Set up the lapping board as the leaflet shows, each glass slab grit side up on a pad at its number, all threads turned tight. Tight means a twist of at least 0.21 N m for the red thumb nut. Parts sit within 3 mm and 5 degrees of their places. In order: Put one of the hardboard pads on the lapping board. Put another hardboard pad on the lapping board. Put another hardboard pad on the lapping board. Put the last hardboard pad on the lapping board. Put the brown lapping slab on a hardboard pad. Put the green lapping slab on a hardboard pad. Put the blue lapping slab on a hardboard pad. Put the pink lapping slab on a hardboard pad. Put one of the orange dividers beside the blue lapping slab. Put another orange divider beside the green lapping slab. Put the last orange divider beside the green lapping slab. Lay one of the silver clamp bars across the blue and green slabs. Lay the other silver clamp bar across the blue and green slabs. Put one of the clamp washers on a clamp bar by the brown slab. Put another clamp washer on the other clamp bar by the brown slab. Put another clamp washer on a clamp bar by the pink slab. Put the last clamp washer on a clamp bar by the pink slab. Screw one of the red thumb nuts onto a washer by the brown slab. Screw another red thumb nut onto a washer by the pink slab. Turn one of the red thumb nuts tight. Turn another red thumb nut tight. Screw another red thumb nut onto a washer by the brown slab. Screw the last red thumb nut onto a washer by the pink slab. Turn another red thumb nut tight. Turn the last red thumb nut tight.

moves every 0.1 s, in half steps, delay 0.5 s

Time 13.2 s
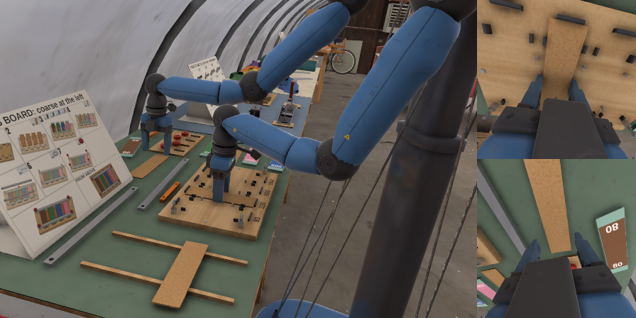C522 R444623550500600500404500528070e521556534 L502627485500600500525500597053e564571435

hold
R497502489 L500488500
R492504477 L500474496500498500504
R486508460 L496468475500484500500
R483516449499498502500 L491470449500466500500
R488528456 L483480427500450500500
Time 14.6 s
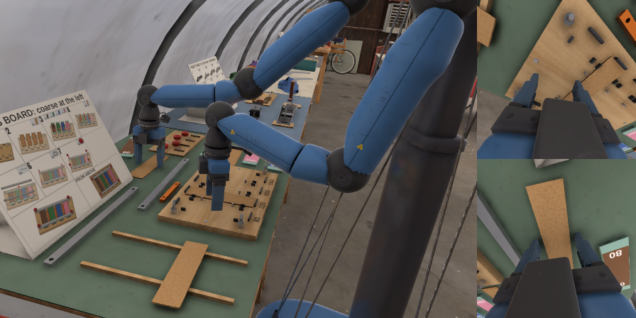C522 R440631539500600500404500527070e517552530 L497620460500600501465499594070e568573425

R500500500500500500490 L480500409500438500500
R500500500500500500490 L482500417497444501500
R500500500500500500490 L484498429497452501500
L489498450500466500500
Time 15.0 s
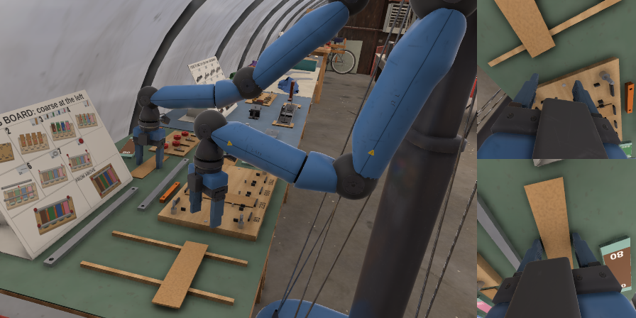C522 R440631539500600500404500527053e517552530 L493620439500600500425500567070e569574420

L493500471500480500500
L498500487
L500498496497498501500
hold
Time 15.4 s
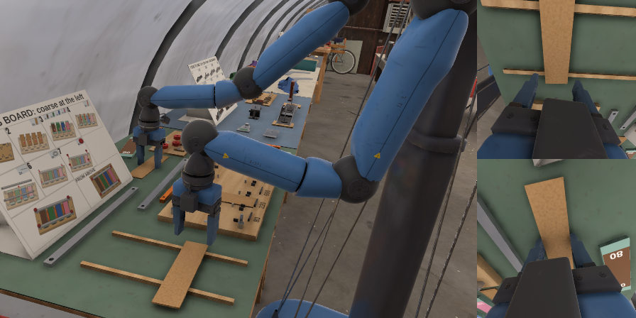C522 R440631539500600500404500527053e517552530 L489621421500600500404500529070e567574416

L502500501500500500500
R502498501
R502486501
R503470499500502500500
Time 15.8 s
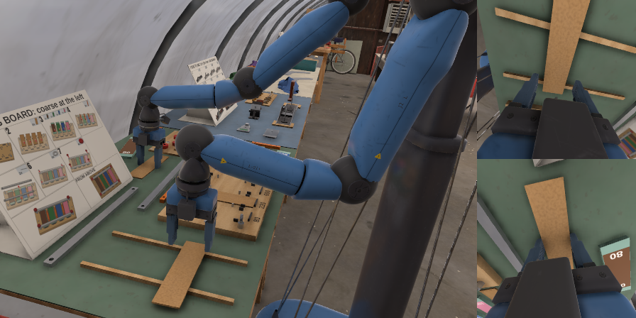C522 R440631539500600500404500527053e517552530 L488620417500600500402500520070e567574415

R513444493500508500500
R527426485500518500500
R558436470501536498500
R586460456499554497500
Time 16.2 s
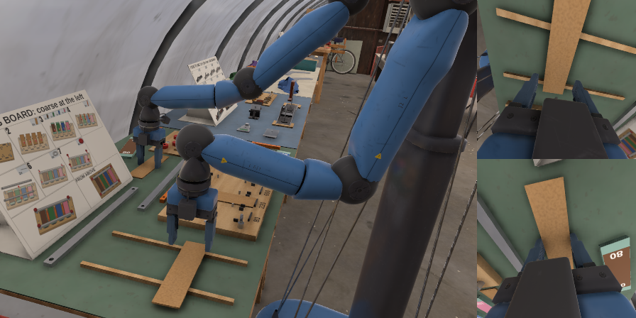C522 R440630539500600500404500527053e518553530 L488620417500600500402500520070e567574415

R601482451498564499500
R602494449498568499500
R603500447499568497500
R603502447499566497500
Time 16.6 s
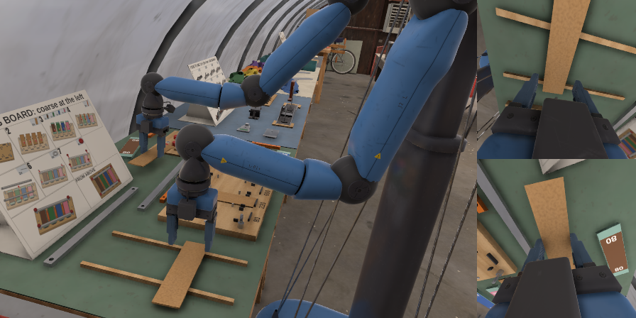C522 R446617536499600500409499542053e526560528 L488620417500600500402500520070e567574415

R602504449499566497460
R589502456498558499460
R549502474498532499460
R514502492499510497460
